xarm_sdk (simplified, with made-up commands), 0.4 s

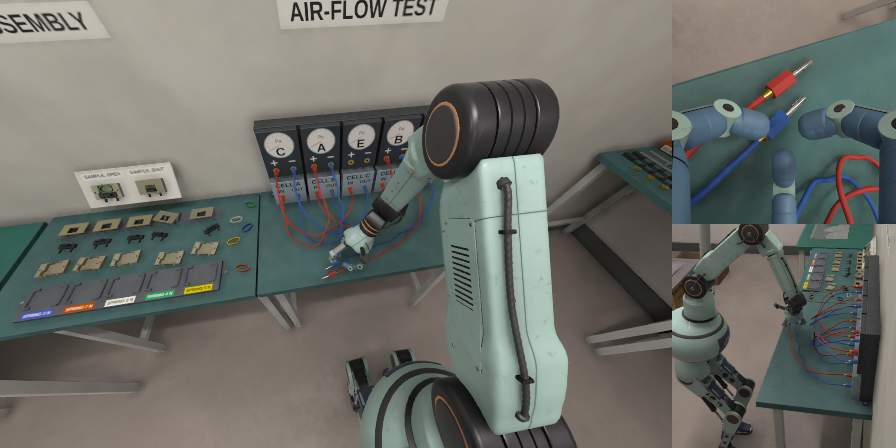R 365 132 37, -18 59 -79, 70 64 31, 24, tips 0 -20 132, 17 10 132, -17 10 132. Base. Head -10 54. Camera 46 197 693, 58 -10 -81, -17 -98 0
arm.set_servo_cartesian([365.0, 132.2, 37.5, 158.3, -31.8, 144.4])
arm.set_gripper_position(141)
arm.move_thumb(0.0, -19.8, 132.3)
arm.move_index(17.2, 9.6, 132.1)
arm.move_middle(-17.3, 9.9, 131.7)
base.move(0.0, 0.0, 0.0)
head.move(-10.0, 54.0)

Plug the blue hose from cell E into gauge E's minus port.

arm.set_servo_cartesian([369.6, 145.1, 19.0, 158.3, -31.8, 142.9])
arm.set_gripper_position(102)
arm.move_thumb(0.0, -16.6, 131.0)
arm.move_index(12.3, 7.7, 129.9)
arm.move_middle(-12.9, 7.6, 129.6)
base.move(-0.1, 0.0, 0.0)
head.move(-10.1, 53.9)
